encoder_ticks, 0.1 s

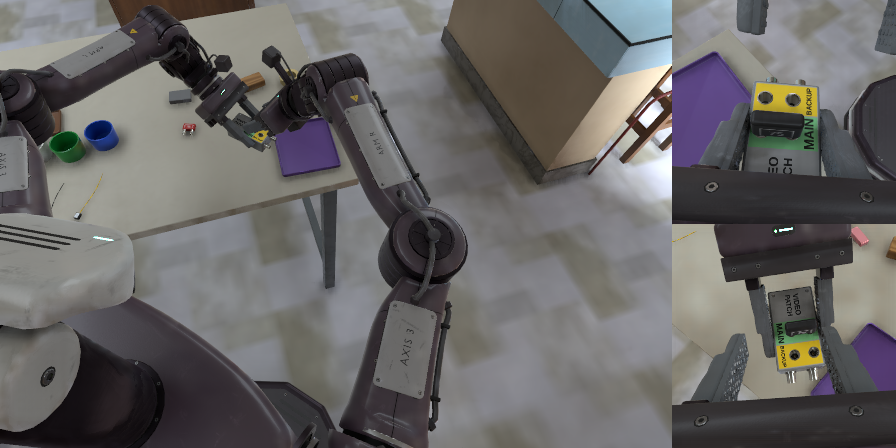R joints 93 -10 -83 46 -55 22 -116, 564 271 223, 0 73 -68, 100 0 0, 56. L joints 99 56 -108 65 -66 55 -158, 575 303 150, 5 -74 -67, -100 -7 0, 50. Torso joints 675. Camera 109 -178 859, 44 25 -86, 52 -85 1
3106,1932,1101,2575,1422,2300,732,56,3175,2686,821,2788,1299,2669,255,50,675

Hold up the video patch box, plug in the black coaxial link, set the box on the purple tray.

3123,2008,1130,2661,1388,2297,746,56,3105,2706,916,2810,1381,2600,381,40,675
